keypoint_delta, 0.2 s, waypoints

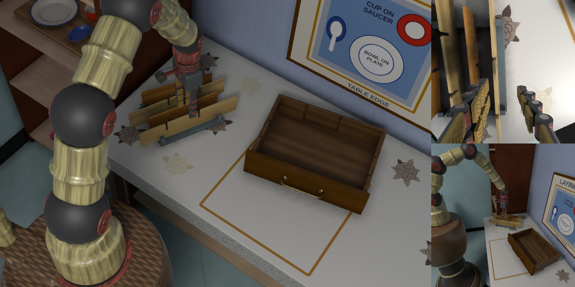R -40 1332 1101, 0 100 0, 47 0 -88, 41. Base. Camera 1471, 2 81 59, 100 -3 0

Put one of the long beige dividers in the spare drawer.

R500507504513501477488501525 B500500500
